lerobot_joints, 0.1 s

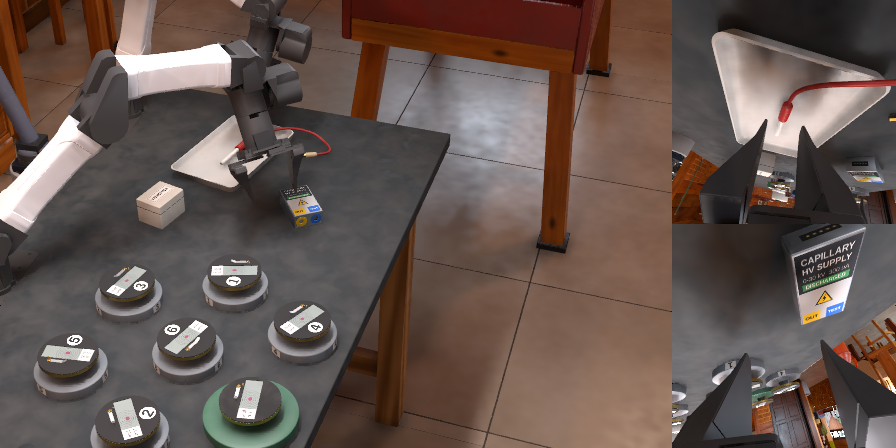R joints 39 50 46 81 123 100, 478 -30 72, 39 -39 -83, 85 51 16, 75. L joints 5 15 103 72 62 -101, 354 236 56, -19 -45 -87, 97 -25 -8, 35. Camera 906 -1489 1115, -17 79 -59, 98 22 1
{"right_j1.pos": 39.5, "right_j2.pos": 49.7, "right_j3.pos": 45.9, "right_j4.pos": 80.6, "right_j5.pos": 123.2, "right_j6.pos": 99.9, "right_grip.pos": 100, "left_j1.pos": 4.6, "left_j2.pos": 14.7, "left_j3.pos": 103.2, "left_j4.pos": 72.0, "left_j5.pos": 62.4, "left_j6.pos": -101.0, "left_grip.pos": 47}

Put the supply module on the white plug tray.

{"right_j1.pos": 40.5, "right_j2.pos": 52.5, "right_j3.pos": 42.4, "right_j4.pos": 78.4, "right_j5.pos": 122.9, "right_j6.pos": 97.2, "right_grip.pos": 100, "left_j1.pos": 6.0, "left_j2.pos": 15.0, "left_j3.pos": 104.7, "left_j4.pos": 69.7, "left_j5.pos": 62.1, "left_j6.pos": -100.4, "left_grip.pos": 47}
